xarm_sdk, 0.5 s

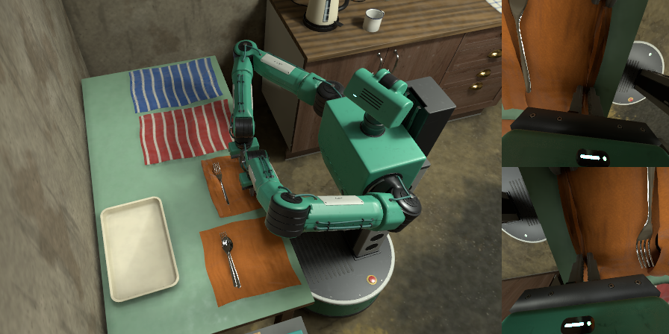R 411 -230 813, 0 2 -100, 100 -2 0, 8. L 413 -88 813, -1 -4 -100, -100 2 1, 12. Base. Camera 721 729 2139, -20 -56 -80, -95 31 2
right.set_servo_cartesian([411.5, -230.4, 813.3, -179.9, -1.4, 88.6])
right.set_gripper_position(63)
left.set_servo_cartesian([412.6, -87.6, 813.5, 179.3, -2.3, -90.9])
left.set_gripper_position(89)
base.move(0.0, 0.0, 0.0)

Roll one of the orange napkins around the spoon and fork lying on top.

right.set_servo_cartesian([416.9, -230.4, 810.3, -179.8, -1.5, 88.6])
right.set_gripper_position(0)
left.set_servo_cartesian([418.6, -87.8, 812.7, 179.3, -2.2, -91.0])
left.set_gripper_position(0)
base.move(-0.1, 0.1, 0.0)
